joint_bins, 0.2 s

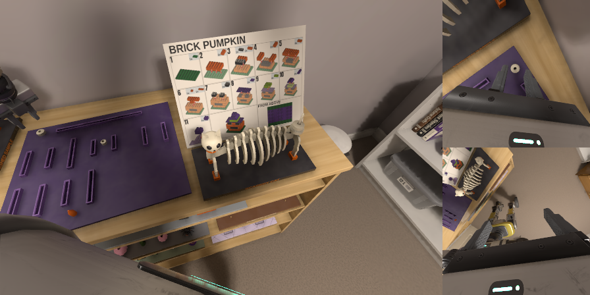R joints 168 40 -127 87 -37 115 -141, 316 -250 554, 0 0 -100, 0 -100 0, 110. L joints 85 81 -114 57 -93 55 60, 352 722 75, 7 33 -94, 98 -20 0, 35. Torso joints 485. Base. Head 17 53. Camera 111 21 509, 58 17 -80, 29 -96 0

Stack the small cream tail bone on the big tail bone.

128 128 128 127 128 129 128 255 125 120 114 117 143 116 123 80 127 128 128 128 128 128
